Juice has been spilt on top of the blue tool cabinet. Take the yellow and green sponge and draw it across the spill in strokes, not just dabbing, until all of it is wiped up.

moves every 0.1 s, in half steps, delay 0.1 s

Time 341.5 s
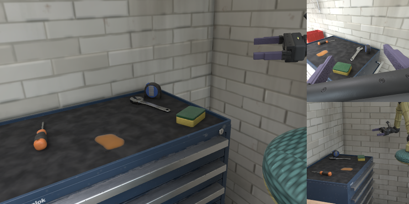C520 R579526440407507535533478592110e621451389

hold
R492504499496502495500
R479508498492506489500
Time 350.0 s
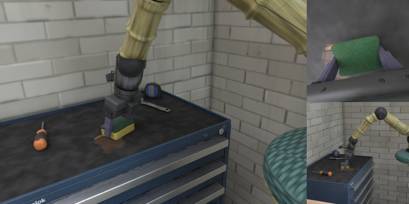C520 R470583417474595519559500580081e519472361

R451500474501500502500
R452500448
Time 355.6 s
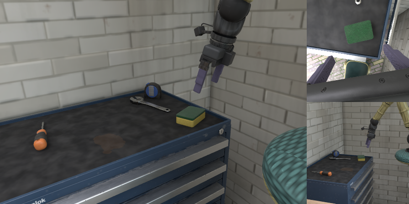C520 R539551424477596517559500581110e569438362

hold
hold
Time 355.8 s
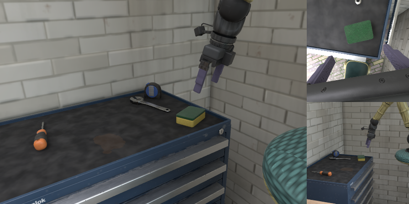C520 R539551424477596517559500581110e569438362

hold
hold
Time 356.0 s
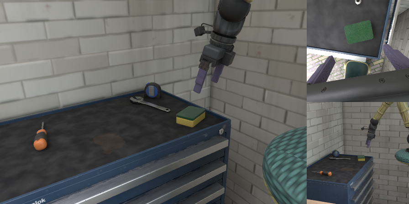C520 R539552424477596517559500581110e569438362

hold
hold
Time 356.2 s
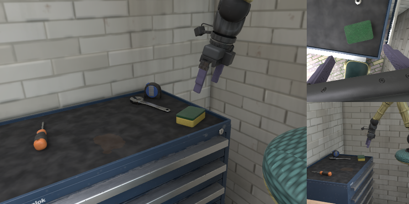C520 R539552424477596517559500581110e569438363

hold
hold
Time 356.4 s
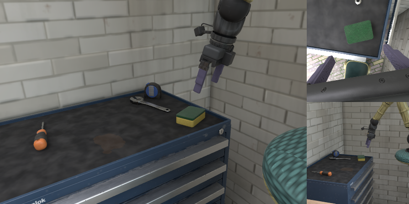C520 R539552424477596517559500581110e569438363

hold
hold
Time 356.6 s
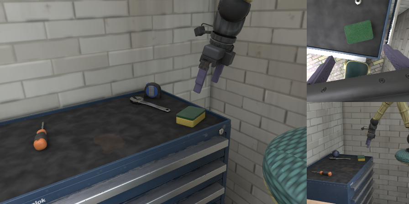C520 R539552424477596517559500581110e569438363

done
